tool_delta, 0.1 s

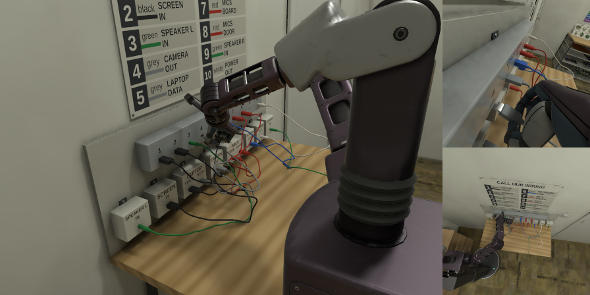R -43 375 899, -37 91 17, 62 10 78, 5, tips 14 26 91, 15 48 92, 6 37 53, -9 36 47, -18 35 43. Base. Camera 1422, -2 40 92, 100 5 0

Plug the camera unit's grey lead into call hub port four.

R501500499500497499496t504524483i506475480m500500500r500500500l500500500 B500500500
